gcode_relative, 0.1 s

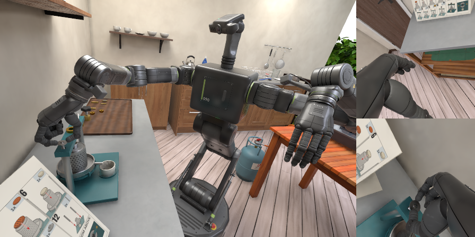R 721 -155 226, -1 1 -100, 97 -23 -1, 9, tips 17 29 107, 18 62 107, 6 45 64, -10 42 57, -22 42 52. L 344 367 294, 0 0 -100, -100 1 0, 96, tips 15 12 123, 21 -106 124, 4 -106 125, -13 -107 122, -28 -104 102. Base. Camera 876 318 535, -76 -49 -42, -59 80 13

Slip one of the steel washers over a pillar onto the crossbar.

T1 G91 G1 X-0.3 Y0.6 Z-3.3 A0.0 B0.0 C0.0 S0.0
